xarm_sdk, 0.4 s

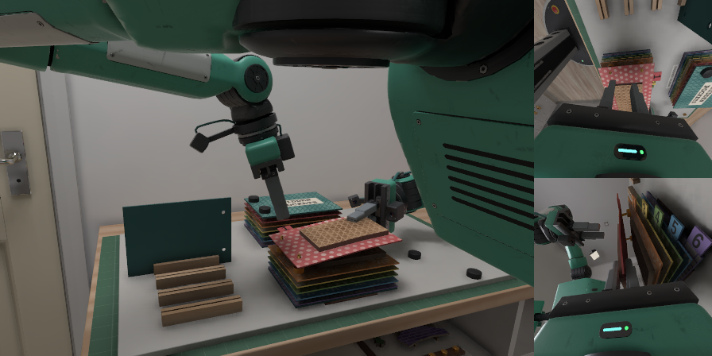R 459 -33 947, -44 89 -7, -1 -8 -100, 11. L 434 128 1003, -9 -30 -95, 95 -30 1, 28. Base. Camera -116 355 1211, 91 -33 -26, -34 -94 2
right.set_servo_cartesian([458.8, -33.4, 947.2, -93.8, 2.7, 26.2])
right.set_gripper_position(82)
left.set_servo_cartesian([433.5, 128.2, 1002.6, 179.6, 17.9, 72.3])
left.set_gripper_position(215)
base.move(0.0, 0.0, 0.0)

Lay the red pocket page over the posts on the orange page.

right.set_servo_cartesian([458.6, -32.9, 942.4, -93.8, 2.7, 26.2])
right.set_gripper_position(56)
left.set_servo_cartesian([433.7, 128.5, 1002.5, 179.6, 17.9, 72.3])
